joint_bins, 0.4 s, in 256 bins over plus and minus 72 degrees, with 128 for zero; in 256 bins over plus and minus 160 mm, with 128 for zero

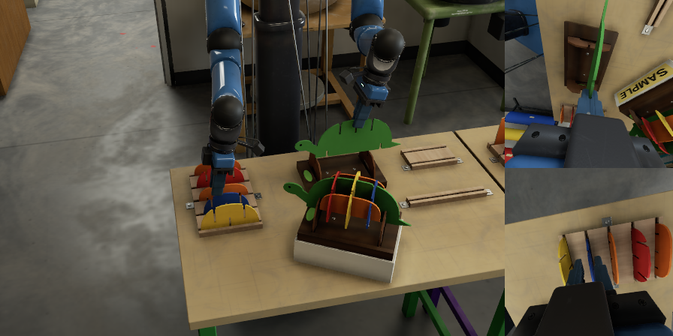R joints 8 22 72 -10 -93 82, 568 -322 101, 0 -18 -98, -100 0 0, 22. L joints -12 14 101 15 -111 108, 498 70 195, 0 -25 -97, 100 0 0, 3. Torso joints 832. Base. Camera 1673 -422 1017, -78 14 -61, 19 98 -2

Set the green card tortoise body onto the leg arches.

128 128 128 128 128 128 60 122 126 130 127 129 133 0 128 128 128 128
